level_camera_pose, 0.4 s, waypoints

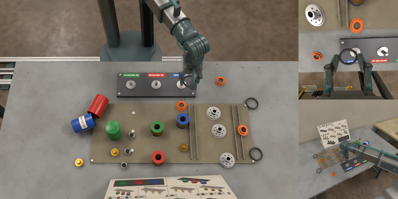R 145 1085 590, 0 100 0, -100 0 0, 53. Base. Camera 1167, -2 91 42, 100 2 0
R536771398500600500400500500053 B500500500

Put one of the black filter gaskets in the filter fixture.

R530779401500600500400500500047
